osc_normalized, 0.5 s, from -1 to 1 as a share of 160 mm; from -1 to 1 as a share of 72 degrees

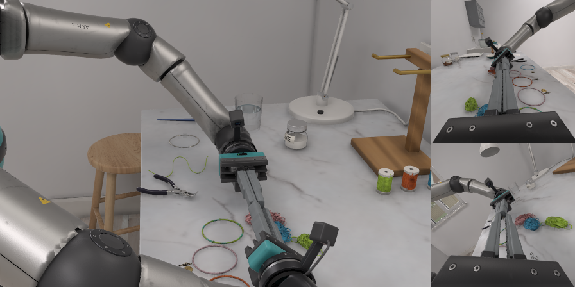R 458 -28 77, -1 100 0, 77 1 -64, 9. L 456 -3 82, 0 -100 1, -100 0 1, 0. Camera 309 -677 510, 11 90 -43, 99 -12 0

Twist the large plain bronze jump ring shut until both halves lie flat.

[0.000, -0.002, 0.001, 0.000, 0.000, 0.000, 1.00, 0.000, 0.000, 0.000, 0.000, 0.000, 0.000, 0.99]
